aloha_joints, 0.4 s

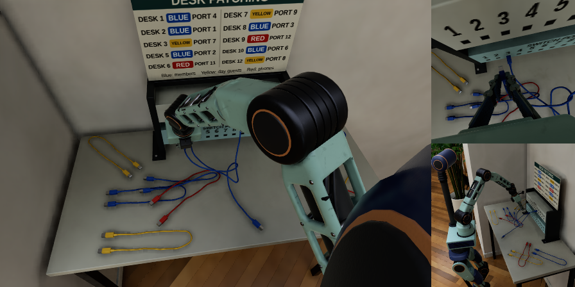R joints -38 38 0 94 -22 28 43, 563 355 139, 40 9 -91, 22 -98 0, 13. Torso joints 402. Base. Camera -2 252 820, 64 -1 -77, 1 -100 2
[-0.662, 0.661, 0.003, 1.632, -0.384, 0.488, 0.748, 0.09, 0.402, 0.000, 0.000, 0.000]

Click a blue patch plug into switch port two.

[-0.713, 0.779, -0.049, 1.522, -0.386, 0.494, 0.838, 0.00, 0.402, 0.000, 0.000, 0.000]
